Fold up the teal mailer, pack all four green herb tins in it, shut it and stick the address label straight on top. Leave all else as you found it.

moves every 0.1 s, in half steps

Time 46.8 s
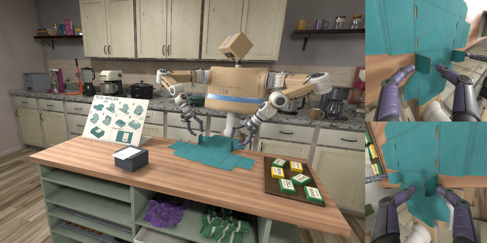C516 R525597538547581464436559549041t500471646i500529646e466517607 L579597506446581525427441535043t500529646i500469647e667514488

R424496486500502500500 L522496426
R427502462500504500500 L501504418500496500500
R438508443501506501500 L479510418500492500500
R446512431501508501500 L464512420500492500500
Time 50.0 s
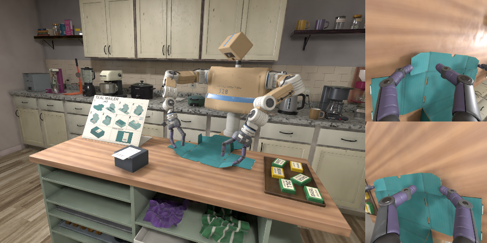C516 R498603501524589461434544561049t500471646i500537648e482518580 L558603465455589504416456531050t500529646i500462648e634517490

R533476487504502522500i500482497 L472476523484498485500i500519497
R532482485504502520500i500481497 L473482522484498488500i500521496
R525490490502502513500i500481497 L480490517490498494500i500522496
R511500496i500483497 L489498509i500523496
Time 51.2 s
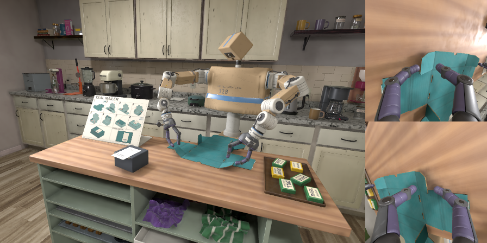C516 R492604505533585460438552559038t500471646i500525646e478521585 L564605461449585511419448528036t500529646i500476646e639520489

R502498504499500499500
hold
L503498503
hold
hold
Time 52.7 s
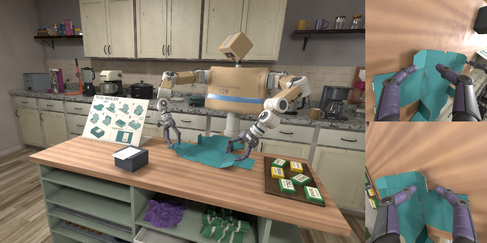C516 R492604505534585459438553559040t500471646i500528647e478521586 L560600464443581517422441522040t500529646i500473647e641520489

L423496554500500500500
L421498556
L423502554
L432508550
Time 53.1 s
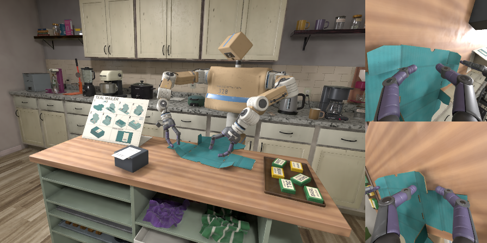C516 R492605505534585459438553559040t500471646i500528647e478521586 L542600475444581517422441522040t500529646i500473647e629521492

L455532535
R503498500 L478554518
R501514490498498490500 L495550506
R502526483496494483500 L503532503
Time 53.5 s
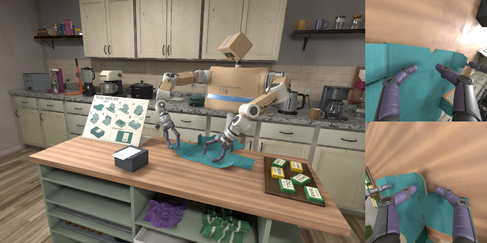C516 R492607503538583459440556558040t500471646i500528647e479523584 L537610478444581516422441522038t500529646i500475646e621528497

R521520479498496487500 L504514501
R540508476498498496500 L504506504i500495502
R544500477 Li500492503
R538494481 Li500491503
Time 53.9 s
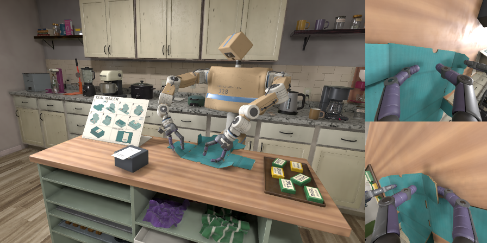C516 R499609498542581459441559556040t500471646i500528647e485528579 L537611478444581516422441523034t500529646i500478645e621529497

R533480487 Li500489503
R530464487 Li500488503
R534462485 Li500487503
R541468480 Li500486504
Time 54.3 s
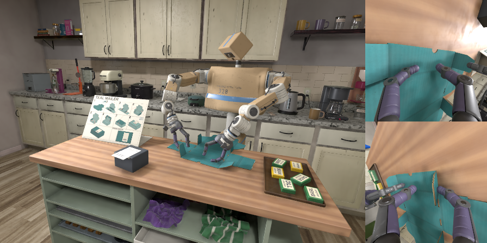C516 R506603494542581459441559556043t500471646i500531647e487525577 L537611478444581516422442523035t500529646i500477645e621529497

R544482477i500497499 Li500485504
R544494477i500496499 Li500484504
R541508480 Li500484503
R536520484i500496499 L504506504i500483503
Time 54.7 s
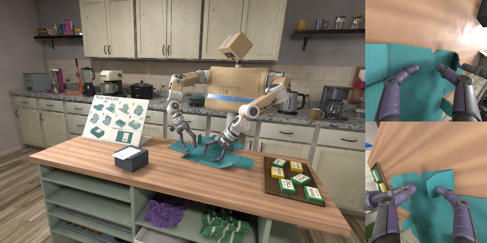C516 R515603489542581459441559556041t500471646i500528646e492525572 L537611478444581516422441523036t500529646i500476646e621529497

R528526490 Li500482503
R519526493 Li500481503
R510524498 Li500480503
R504520501 L506500502i500479503
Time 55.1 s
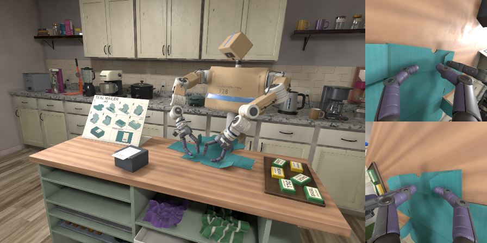C516 R518609487542581459442559556036t500471646i500523645e498529569 L537610478444581516422441523037t500529646i500476646e621529497

R502512504 L507466501
Ri500506503 L517434496i500480502
Ri500509504 L541438478i500495500
Ri500511504 L568464459i500510499
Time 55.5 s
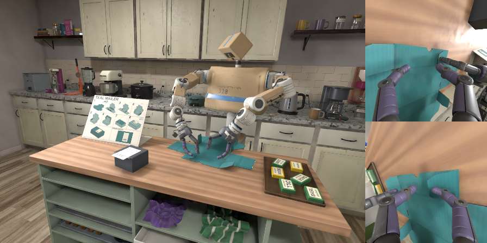C516 R518610487542581459441559556032t500471646i500520644e499530569 L543600475443581516422441522055t500529646i500458648e627522493

Ri500513504 L582486452i500514498
Ri500515504 L583494451i500512498
Ri500516505 L582498450
Ri500517505 L576504453
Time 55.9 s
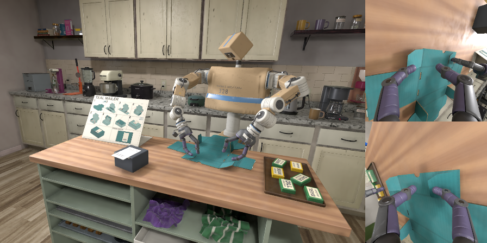C516 R518609487542581459441559556034t500471646i500521645e498530569 L561600463443581516422441522042t500529646i500471646e640520489

Ri500518505 L545536473
Ri500519504 L510566495
Ri500520504 L477550514
Ri500521504 L459516525
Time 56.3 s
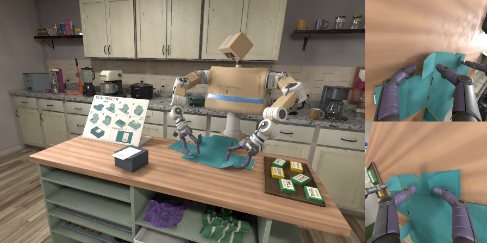C516 R518609487542581459441559556034t500471646i500522645e498530569 L561610462443581517422441522041t500529646i500471646e638527490

Ri500523504 L458498527
Ri500524504 L465490525
Ri500525504 L470476522
Ri500526504 L472462520
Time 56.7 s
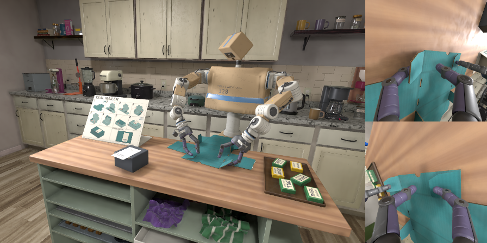C516 R518609487542581459441559556035t500471646i500523645e499530569 L554607467444581516422441522042t500529646i500471646e634526491

Ri500527504 L467460522i500501500
Ri500528503 L462468525i500502500
Ri500529503 L459482525i500504500
Ri500529503 L459496525
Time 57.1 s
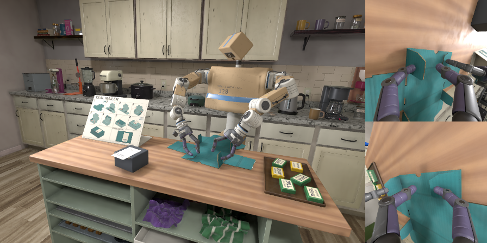C516 R518609487542581459441559556036t500471646i500524646e499529569 L545602472444581516422441522043t500529646i500469647e629523492

Ri500530503 L461510527i500505500
Ri500531503 L466520523i500505499
L477526517
Ri500532503 L485526514
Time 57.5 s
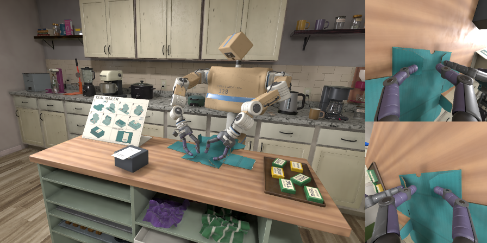C516 R518609487542581459441559556037t500471646i500524646e499529569 L539607475444581516422441522038t500529646i500474646e622526496

Ri500533502 L493514507
Ri500534502 Li500499500
L501498501
Ri500535502 Li500498501
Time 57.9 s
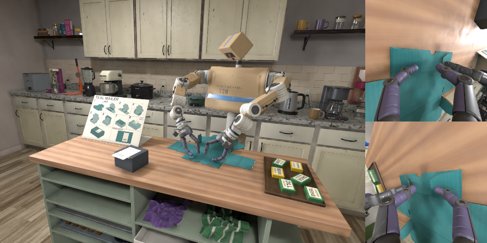C516 R518609486542581459441559556037t500471646i500525646e499529569 L538608476444581516422441522037t500529646i500475646e621528497

Li500497501
Ri500535502
Ri500536501 Li500497501
Li500496500
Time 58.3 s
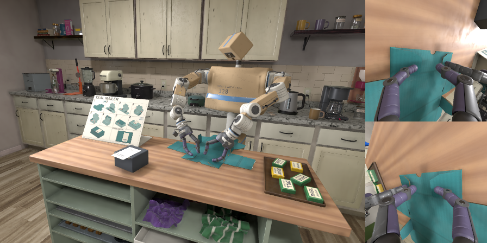C516 R518608486542581459441559555038t500471646i500525646e499529569 L538608476443581516422441522039t500529646i500474647e621528497

hold
Ri500537501
R496510510 L501494501
R490484518 L511478499
R479458527 L525458496i500498501
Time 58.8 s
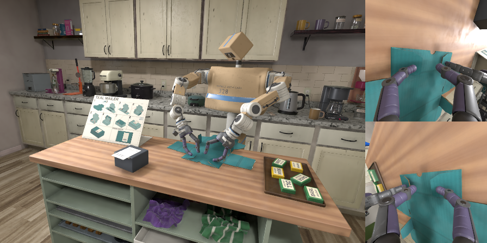C516 R517607487542581459441559556048t500471646i500535648e496528570 L539606475443581516422441522041t500529646i500471646e622526496

R468452530 L538456491
R458456532i500508499 L546460482i500500501
R454470534i500478500 L551472476i500502500
R452482533i500470500 L554482475
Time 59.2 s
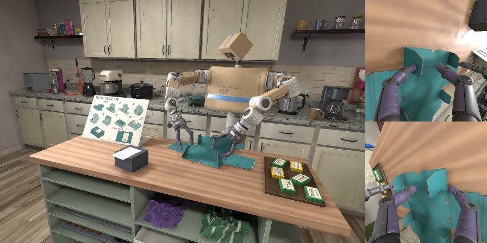C516 R509599493542581459442559556068t500471646i500556648e486521577 L548599471443581516422441522042t500529646i500471647e632520491

R457486531i500473499 L548486479
R462484528501500501500i500485498 L543486479499502499500
R484484518504496514500i500493499 L522486496490506491500
R506486508506490527500 L504486511481510483500
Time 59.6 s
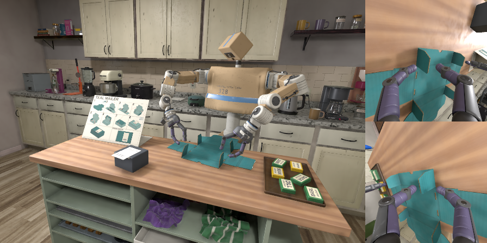C516 R501596498539583460439556556042t500471646i500529647e482518580 L556596467446583514421444526041t500529646i500472647e638516489

R517486505508486531500 L493486517477512477500
R519488503508488531500 L493488517476512476500
R519488503508488534500 L493486517475512478500
R520486502508488534500 L494486519475512478500
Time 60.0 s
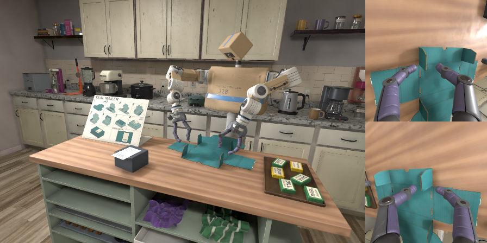C516 R504594498519593469420533551040t500471646i500528647e491508573 L554594470463593501416466544041t500529646i500472647e627506494

R521486503508488531500 L495488517477512477500
R519488503506488529500 L495488517479512479500
R511492502504492520500 L497492513485508487500
hold
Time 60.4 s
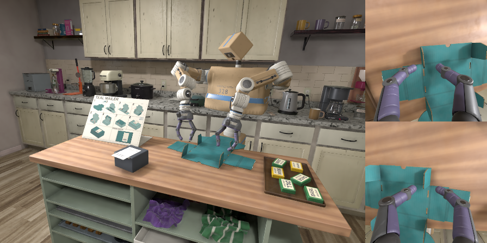C516 R507592498505596473413518546040t500471646i500528647e497505570 L553592472474596491417482552041t500529646i500472647e620503498

hold
R502498504 L501498501
hold
hold
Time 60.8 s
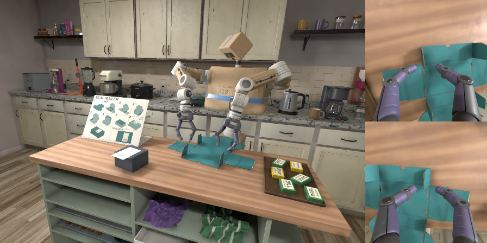C516 R507592498505596473413517546040t500471646i500528647e497505569 L553593472474596491417483553041t500529646i500472647e620503498

R507516501t500505500i500495500 L503516503t500494500i500506500
R510534498 L503534503
R510540495i500495500 L500540503500498500500t500494500i500506500
R510538495t500504500i500495500 L500536503t500494500i500506500
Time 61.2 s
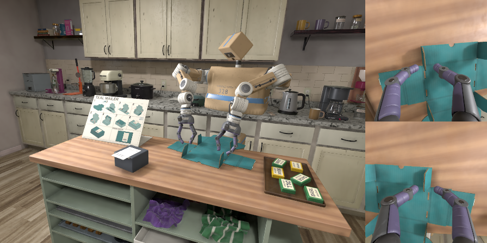C516 R508599497505596473413517546031t500476646i500524647e499509568 L553599472475596491416483552030t500523646i500477647e619507498

R506522500t500504500i500495500 L502522504t500494500i500506500
Rt500504500i500495500 Lt500494500i500506500
R502498504t500504500i500495500 L503498503t500494500i500506500
Rt500504500i500495500 Lt500494500i500506500
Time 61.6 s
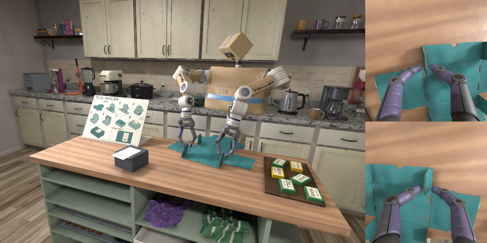C516 R509602497505596473413517546021t500480646i500518647e500511567 L553602472474596491416483552016t500516646i500484647e618510498

Rt500504500i500495500 Lt500494500i500506500
Rt500504500i500495500 Lt500494500i500506500
R502496504t500504500i500495500 Lt500494500i500506500
Rt500504500i500495500 Lt500494500i500506500
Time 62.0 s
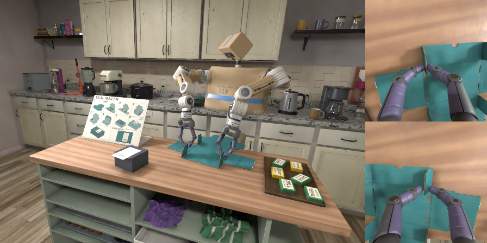C516 R509602497505596473413517546011t500485646i500512647e500511567 L553602472475596491416483552002t500509646i500490647e618510498

Rt500504500i500495500 Lt500495497i500509496
R502498504499500501500t500504500i500495500 Lt500484490i500525485
R498502511495498503500t500504500i500495500 L505502507495500503500t500474483i500538472
R495506517490498505500t500502500i500499500 L508506512492500506500t500471481i500540469
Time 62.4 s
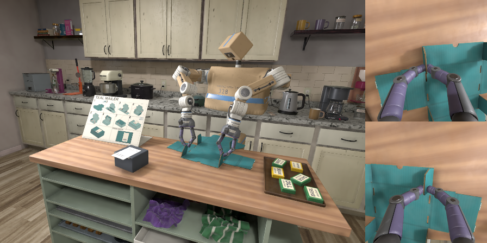C516 R509602497504596472413517545002t500489646i500508647e498511568 L553603472474596489416483552000t500506645i500493646e619510497

R493504526486500507500t500511495i500484492 L511504518488500511500
R493504532483500507500t500522487i500470480 L511504523487502512500
R493504532481498507500t500529481i500460469 L513506525485502511500i500539471
R495504530481498507500 L514506523484502512500e532512485
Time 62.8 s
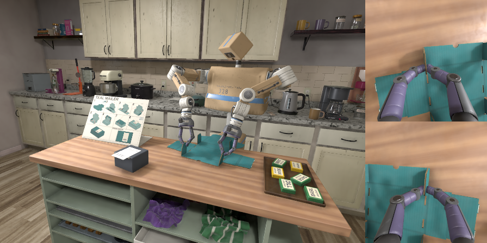C516 R507603503499592460411518543000t500492645i500505645e489510575 L555603475466592480418482554000t500506645i500493646e626508494

R499506531481498507500 L516508527482502514500e532518485
R503510532481498507500 L519510530485502514500
R509512532486498504500t500526484 L519514533491504510500
R513514528493496499500 L517518529498504506500
